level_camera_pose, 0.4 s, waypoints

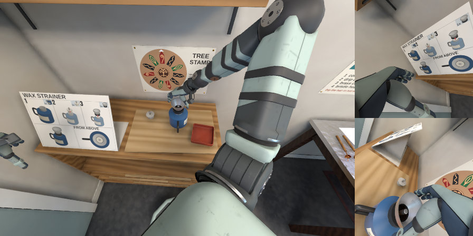R 3 487 467, 0 100 -1, -88 1 48, 81, tips 12 -15 101, 17 91 103, 4 94 103, -10 95 100. L -458 362 148, 0 100 0, 69 0 -72, 81, tips 13 10 103, 18 -89 104, 3 -89 105, -11 -90 102. Base. Head -44 52. Camera 661, 0 79 61, 100 0 0
R501622367500600499412501548081t500500500i500500500m500500500r500500500 L385590287500600500569500428081t500500500i500500500m500500500r500500500 B500500500 E500500

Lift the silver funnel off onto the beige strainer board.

R500622368500600499479501598081i500503498r500499500 L385591287500600500569500428081
